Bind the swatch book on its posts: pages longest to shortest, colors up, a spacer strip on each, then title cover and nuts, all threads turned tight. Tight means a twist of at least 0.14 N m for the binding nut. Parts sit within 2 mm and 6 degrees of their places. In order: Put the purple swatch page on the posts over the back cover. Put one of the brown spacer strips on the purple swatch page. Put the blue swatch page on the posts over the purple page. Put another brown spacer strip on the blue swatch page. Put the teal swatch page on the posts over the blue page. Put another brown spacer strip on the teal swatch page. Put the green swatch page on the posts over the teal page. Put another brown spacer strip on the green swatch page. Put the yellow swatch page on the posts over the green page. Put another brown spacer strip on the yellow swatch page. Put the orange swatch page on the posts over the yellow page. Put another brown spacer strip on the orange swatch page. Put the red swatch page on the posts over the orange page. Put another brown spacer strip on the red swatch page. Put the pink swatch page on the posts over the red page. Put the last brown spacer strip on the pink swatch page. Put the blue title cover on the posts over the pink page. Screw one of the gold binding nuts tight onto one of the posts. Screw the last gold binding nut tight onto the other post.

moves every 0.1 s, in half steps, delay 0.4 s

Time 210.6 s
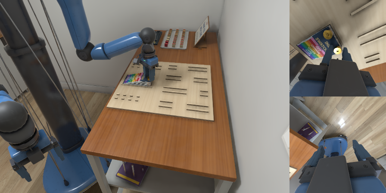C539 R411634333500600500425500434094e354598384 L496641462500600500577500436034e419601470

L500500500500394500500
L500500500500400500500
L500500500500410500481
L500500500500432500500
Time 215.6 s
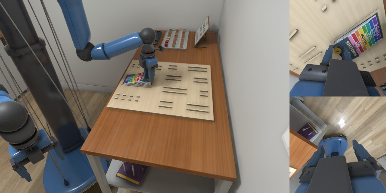C539 R412634333500600500425500434094e354598384 L496641462500600500434500575034e419601470

L500500500500392500500
L500500500500390500500
L500500500500390500500
L500500500500392500500
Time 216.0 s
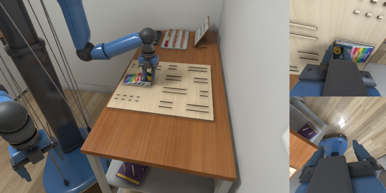C539 R411634333500600500425500434094e354598384 L496641462500600500400500503034e419601470

L500500500500392500500
L500500500500392500500
L500500500500392500500
L500498500500392500500
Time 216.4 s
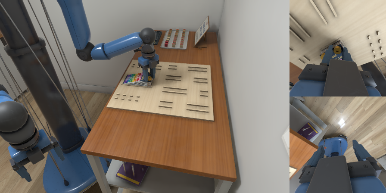C539 R411634333500600500425500434094e354598384 L496641462500600500430500428034e419601470

L500498500500392500500
L500500500500390500500
L498500500500390500500
L498500500500392500500
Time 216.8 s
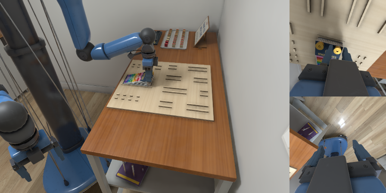C539 R412634333500600500425500434094e354598384 L496641462500600500505500400034e419601470

L500500500500392500500
L500500500500392500500
L500498500500392500500
L500498502500390500500
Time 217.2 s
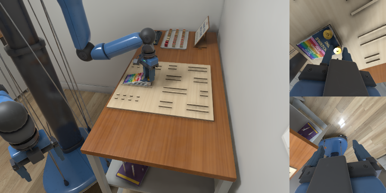C539 R412634333500600500425500434094e354598384 L496641462500600500577500436034e419601470

L500500502500392498500
L500500500500400498500
L500500498500412500481
L500500500500432500500
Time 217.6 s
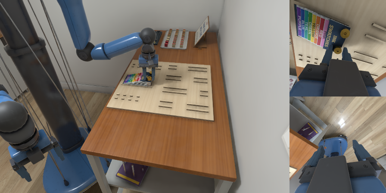C539 R412634333500600500425500434094e354598384 L496641462500600500599500514034e419601470

L500500500500456500500
L500498500500478500500
hold
hold
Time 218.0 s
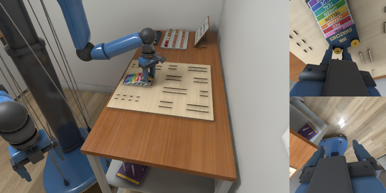C539 R411634333500600500425500434094e354598384 L496641462500600500570500571034e419601470

L498498500500500500500
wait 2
L500500500500516500500
L500500500500536500500
L500500500500558500500
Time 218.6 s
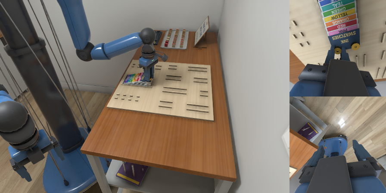C539 R412634333500600500425500434094e354598384 L496641462500600500563500578022e419601470

L500500500500578500500
L500500500500594500500
L500500500500604500500
L500500500500608500500
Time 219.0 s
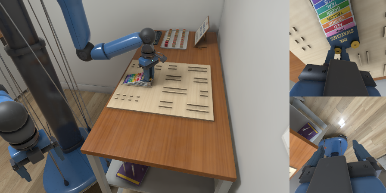C539 R411634333500600500425500434094e354598384 L496641462500600500580500559022e419601470

L500500500500610500500
L500500500500610500500
L500500500500608500500
L500500500500608500500
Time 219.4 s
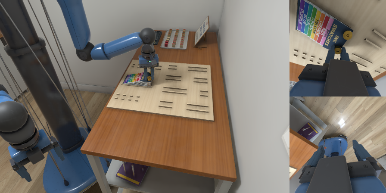C539 R411634333500600500425500434094e354598384 L496641462500600500599500488022e419601470

L500500500500608500500
L500500500500608500500
L500500500500610500500
L500500500500610500500
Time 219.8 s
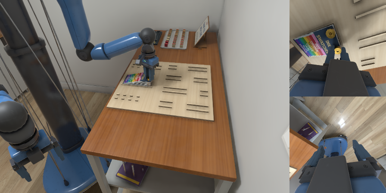C539 R411634333500600500425500434094e354598384 L496641462500600500558500419022e419601470

L500500500500608500500
L500500500500608500500
L500500500500608500500
L500500500500610500500
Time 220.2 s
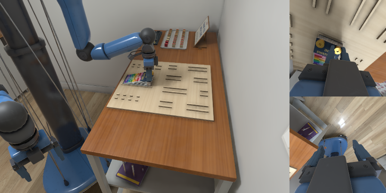C539 R411634333500600500425500434094e354598384 L496641462500600500479500402022e419601470

L500498500500610500500
L500498500500608500500
L500498500500608500500
L500498500500608500500
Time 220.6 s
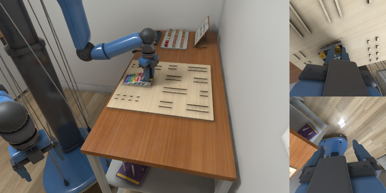C539 R411634333500600500425500434094e354598384 L496641462500600500414500449022e419601470

L500498500500610500500
L500498500500610500500
L498498500500608500500
L498498500500600500500
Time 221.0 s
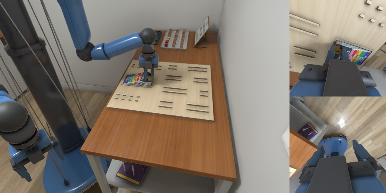C539 R412634333500600500425500434094e354598384 L496641462500600500404500528022e419601470

L500498500500588500512
L500498500500568500500
L500498500500542500500
L500498500500508500500
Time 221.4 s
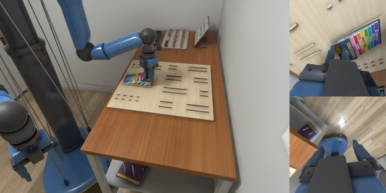C539 R412634333500600500425500434094e354598384 L496641462500600500453500588022e419601470

L500498500500474500500
L498500500500442500500
L498500500500420500500
L500500500500406500500
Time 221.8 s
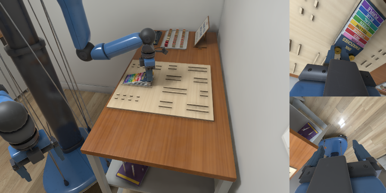C539 R412634333500600500425500434094e354598384 L496641462500600500484500599034e419601470

L500500500500396500500
L500500500500392500500
L500500500500392500500
L500498500500392500500
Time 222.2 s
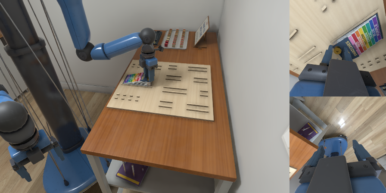C539 R411634333500600500425500434094e354598384 L496641462500600500434500575034e419601470

L500498500500392500500
L500500500500390500500
L500500500500390500500
L500500500500392500500
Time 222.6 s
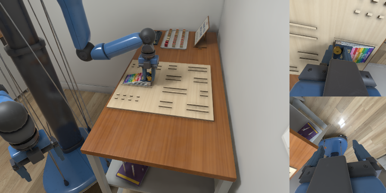C539 R411634333500600500425500434094e354598384 L496641462500600500400500503034e419601470

L500500500500392500500
L500500500500392500500
L500498500500392500500
L498498500500392500500
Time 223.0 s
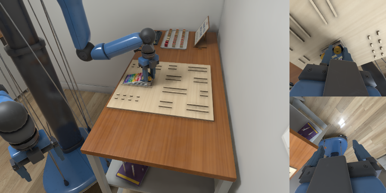C539 R411634333500600500425500434094e354598384 L496641462500600500430500428034e419601470

L498500500500390500500
L500500500500390500500
L500500500500392500500
L500500500500392500500
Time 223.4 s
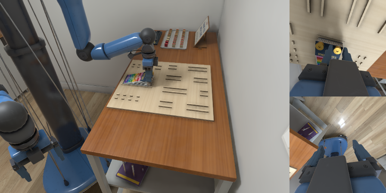C539 R412634333500600500425500434094e354598384 L496641462500600500505500400034e419601470

L500500500500390500500
L500498500500390498500
L500498500500392500500
L498500500500392500500
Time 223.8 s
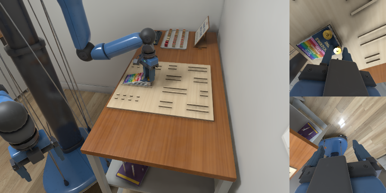C539 R412634333500600500425500434094e354598384 L496641462500600500577500436034e419601470

L500500500500394500500
L500500500500400500500
L500500500500410500481
L500500500500432500500
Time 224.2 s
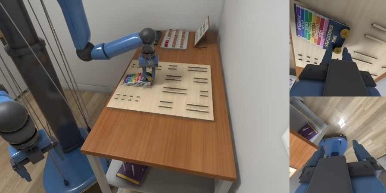C539 R411634333500600500425500434094e354598384 L496641462500600500599500514034e419601470

L500500500500456500500
L500498500500478500500
L498498500500492500500
hold
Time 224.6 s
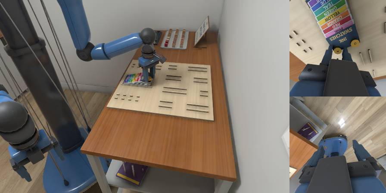C539 R412634333500600500425500434094e354598384 L496641462500600500570500571034e419601470

hold
L498498500500502500492
hold
L498498500500500500500
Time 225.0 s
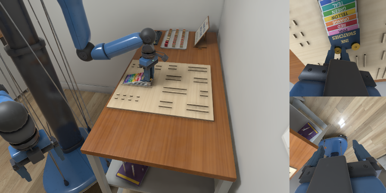C539 R412634333500600500425500434094e354598384 L496641462500600500562500578022e419601470

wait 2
L498500500500516500500
L498500500500536500500
L498500500500558500500
L498500500500580500500
L498500500500596500500
L498500500500604500500
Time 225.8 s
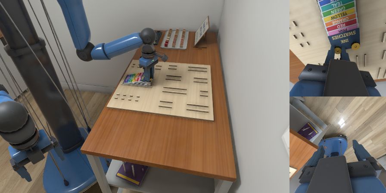C539 R412634333500600500425500434094e354598384 L496641462500600500569500573022e419601470

L500500500500608500500
L500500500500608500500
L500500500500608500500
L500500500500610500500
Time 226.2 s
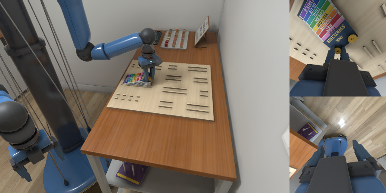C539 R412634333500600500425500434094e354598384 L496641462500600500598500518022e419601470

L500500500500610500500
L500500500500608500500
L500500500500608500500
L500500500500610500500
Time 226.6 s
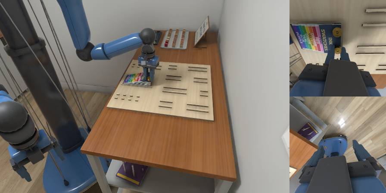C539 R411634333500600500425500434094e354598384 L496641462500600500580500440022e419601470

L500500500500610500500
L500500500500608500500
L500500500500608500500
L500500500500610500500
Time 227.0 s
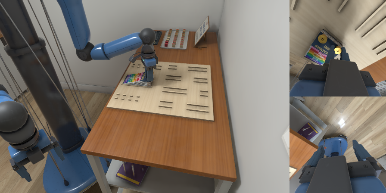C539 R411634333500600500425500434094e354598384 L496641462500600500510500401022e419601470

L500500498500610500500
L500500498500608500500
L500500498500608500500
L500500498500608502500
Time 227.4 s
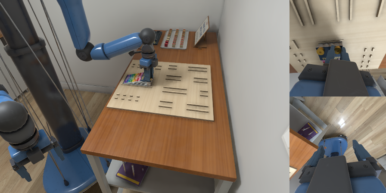C539 R411634333500600500425500434094e354598384 L496641462500600500434500425022e419601470

L500500498500608502500
L500500498500610500500
L498500498500610500500
L498500498500608500500
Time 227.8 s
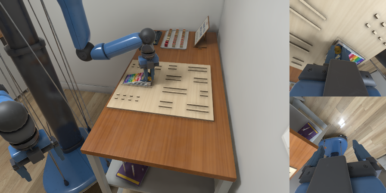C539 R412634333500600500425500434094e354598384 L496641462500600500400500498022e419601470

L498500498500600502500
L498500498500588502512
L498500500500568500500
L498500500500544500500
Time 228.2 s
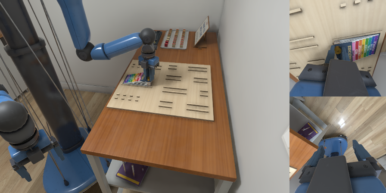C539 R412634333500600500425500434094e354598384 L496641462500600500431500572022e419601470

L498498500500506500500
L500498500500472500500
L500500500500442500500
L500500500500420500500
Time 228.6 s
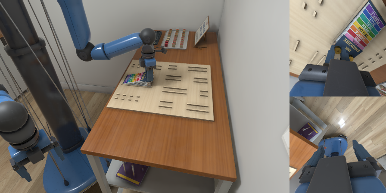C539 R412634333500600500425500434094e354598384 L496641462500600500483500598033e419601470

L500500500500404500500
L500500500500396500500
L500498500500392500500
L500498500500390500500
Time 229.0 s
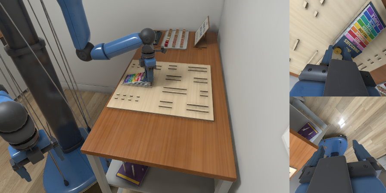C539 R411634333500600500425500434094e354598384 L496641462500600500456500590034e419601470

L500500500500390500500
L500500500500390500500
L500500500500390500500
L500500500500390500500
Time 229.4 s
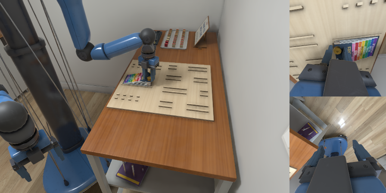C539 R411634333500600500425500434094e354598384 L496641462500600500405500532034e419601470

L500500500500390500500
L500498500500392500500
L500498500500392500500
L500500500500390500500
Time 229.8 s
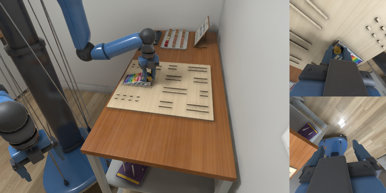C539 R412634333500600500425500434094e354598384 L496641462500600500413500451034e419601470

L498500500500390500500
L498500500500390500500
L500500500500390500500
L500500500500390500500
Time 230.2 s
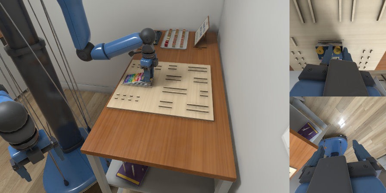C539 R411634333500600500425500434094e354598384 L496641462500600500477500403034e419601470

L500498500500390500500
L500500500500392500500
L500500500500400500500
L500500500500410500481
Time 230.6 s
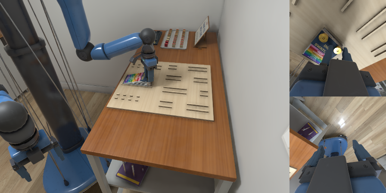C539 R411634333500600500425500434094e354598384 L496641462500600500557500418034e419601470

L500498500500432500500
L500498500500454500500
L500500500500476500500
hold
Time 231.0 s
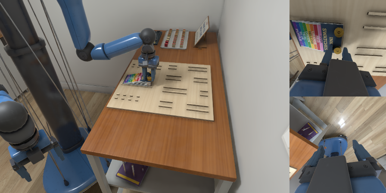C539 R412634333500600500425500434094e354598384 L496641462500600500598500482034e419601470

hold
hold
hold
L498500500500516500500
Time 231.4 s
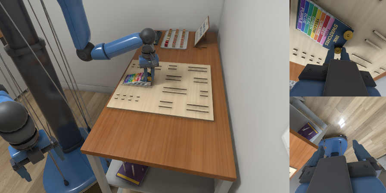C539 R412634333500600500425500434094e354598384 L496641462500600500599500511024e419601470

L498500500500536498500
L500500500500560500500
L500500500500580500500
L500500500500596498500
L500500500500606500500
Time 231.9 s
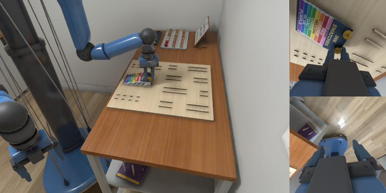C539 R412634333500600500425500434094e354598384 L496641462500600500600500498023e419601470

L500500500500610500500
L500500500500610500500
L500500500500610500500
L500500500500610500500
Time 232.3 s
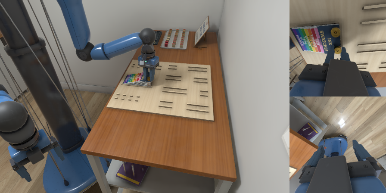C539 R411634333500600500425500434094e354598384 L496641462500600500576500435023e419601470

L500500500500610500500
L500500500500610500500
L500500500500610500500
L500500498500610500500
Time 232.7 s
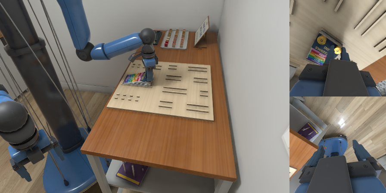C539 R411634333500600500425500434094e354598384 L496641462500600500502500400023e419601470

L500500498500610500500
L500500498500610500500
L500500498500610500500
L500500498500610500500
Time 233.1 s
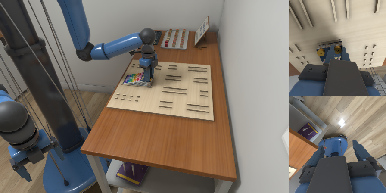C539 R412634333500600500425500434094e354598384 L496641462500600500428500431023e419601470

L500500498500610500500
L500500498500606500500
L500500500500490500500
hold
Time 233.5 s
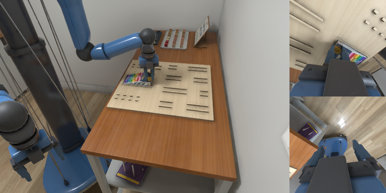C539 R412634333500600500425500434094e354598384 L496641462500600500400500507023e419601470

hold
hold
hold
L500500502500510500500
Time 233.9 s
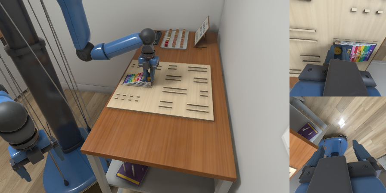C539 R411634333500600500425500434094e354598384 L496641462500600500403500523023e419601470

L500500502500522500500
L500500500500526500500
L500500500500526500500
L500500500500524500500
L500500500500524500500
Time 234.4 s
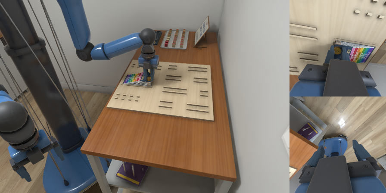C539 R411634333500600500425500434094e354598384 L496641462500600500404500528023e419601470

L500500500500526500500
L500500500500526500500
L500500500500526500500
L500500500500526500500
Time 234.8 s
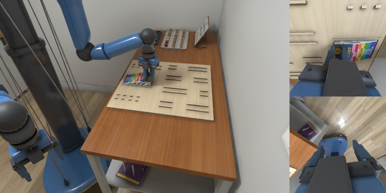C539 R412634333500600500425500434094e354598384 L496641462500600500411500545023e419601470

L500500500500520500500
L500500500500514500500
L500500500500500500500
hold
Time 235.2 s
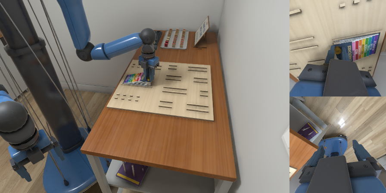C539 R411634333500600500425500434094e354598384 L496641462500600500421500561022e419601470

hold
hold
hold
L500500500500500500514
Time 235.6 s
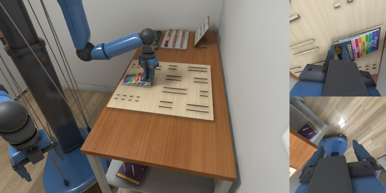C539 R411634333500600500425500434094e354598384 L496641462500600500424500566023e419601470

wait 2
L500496500
L500490500
L500480502
L499472508500500500510
L502476526
L506486548500500500521
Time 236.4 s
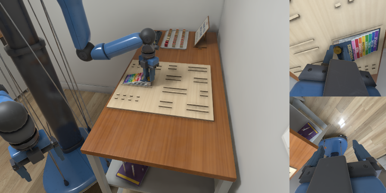C539 R412634333500600500425500434094e354598384 L496640462500600500424500566036e419601470

L510494571
L513496591500500500528
L515498601
L513498603500500500513
